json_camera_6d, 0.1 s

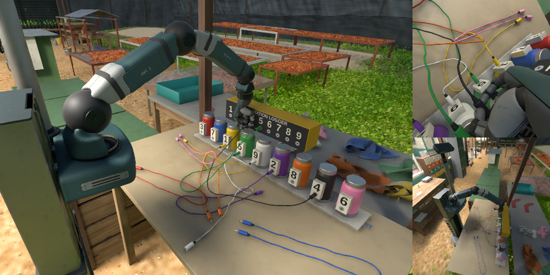R 193 -42 1109, 52 85 6, -55 28 79, 0, tips 17 36 105, 19 58 108, 6 41 64. Base. Camera 1540, 0 -89 -46
{"arm": {"position": [0.193, -0.042, 1.109], "rotation": [-0.654, 0.442, -0.614, -0.552, 0.278, 0.786], "gripper": 0.000, "thumb": [0.017, 0.036, 0.105], "index": [0.019, 0.058, 0.108], "middle": [0.006, 0.041, 0.064]}, "base": [0.000, 0.000, 0.000]}

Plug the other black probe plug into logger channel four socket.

{"arm": {"position": [0.200, -0.045, 1.113], "rotation": [-0.654, 0.442, -0.614, -0.551, 0.278, 0.787], "gripper": 0.000, "thumb": [0.020, 0.057, 0.092], "index": [0.023, 0.039, 0.095], "middle": [0.005, 0.041, 0.064]}, "base": [0.000, 0.000, 0.000]}
